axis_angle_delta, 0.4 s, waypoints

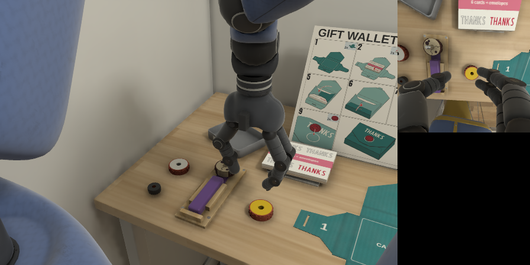R 523 101 89, 0 0 -100, 20 -98 0, 55, tips 0 -39 176, 15 38 178, -15 38 178. Camera 33 -228 553, 61 58 -53, 66 -75 -6

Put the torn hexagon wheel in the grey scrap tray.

position: 3.9 10.1 -0.1; rotation: -0.71 0.71 -0.01 0.3; gripper: 5.5; thumb: 0.0 0.1 0.0; index: 0.0 -0.1 0.0; middle: 0.0 0.0 0.0
